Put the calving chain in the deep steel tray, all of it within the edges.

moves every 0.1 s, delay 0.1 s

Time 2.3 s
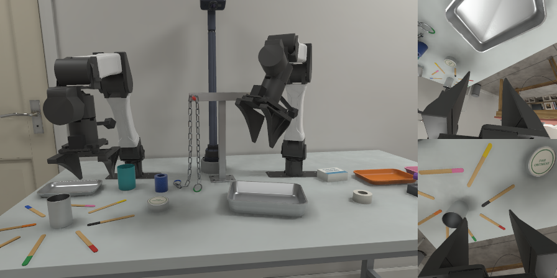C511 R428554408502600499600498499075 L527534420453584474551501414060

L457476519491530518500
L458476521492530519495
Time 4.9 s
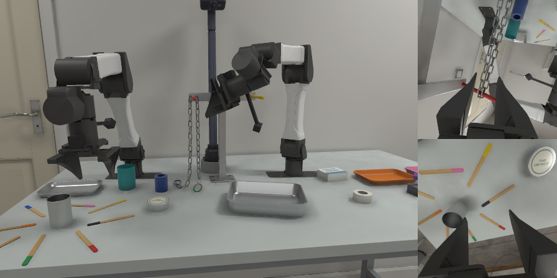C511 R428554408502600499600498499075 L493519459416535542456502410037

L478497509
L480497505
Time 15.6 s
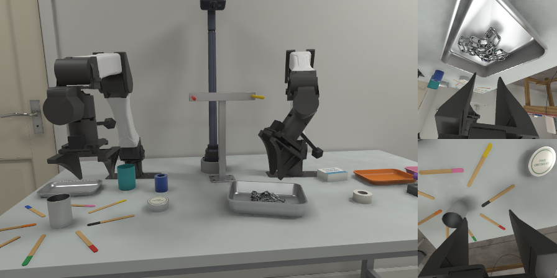C511 R428554408502600499600498499075 L541554424439577479529497404040

L493451510502498512500
L495465511
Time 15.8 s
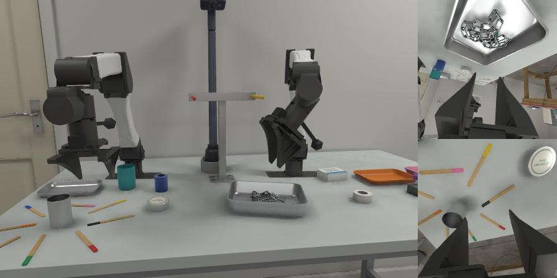C511 R428554408502600499600498499075 L540547423436573478530497405040

L497477511504499507500
L498485510
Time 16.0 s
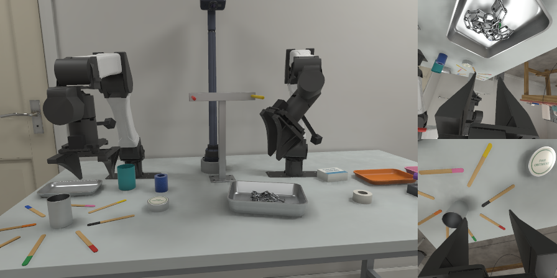C511 R428554408502600499600498499075 L539544424434572479530500405040

hold
hold
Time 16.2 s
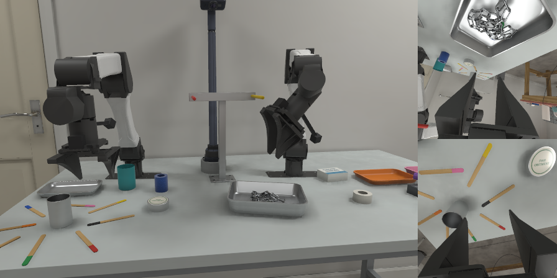C511 R428554408502600499600498499075 L539544425433572480530501405040

hold
hold
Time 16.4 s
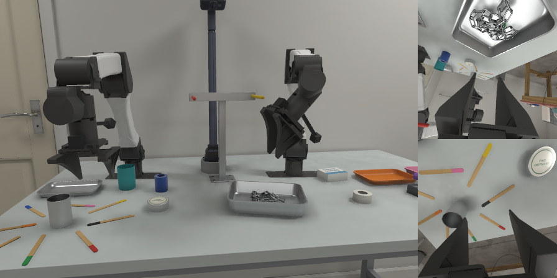C511 R428554408502600499600498499075 L539544425433572480530502405040

hold
hold
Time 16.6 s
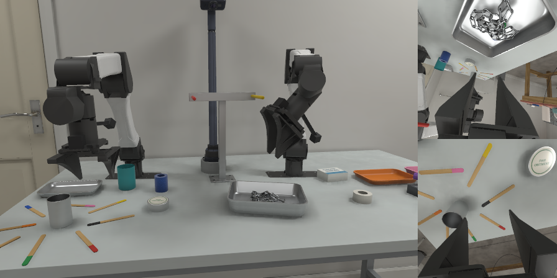C511 R428554408502600499600498499075 L539544425433572480530502405040

hold
hold
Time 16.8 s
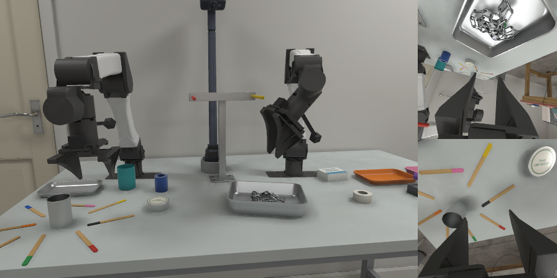C511 R428554408502600499600498499075 L539544425433572480530502405040

hold
hold
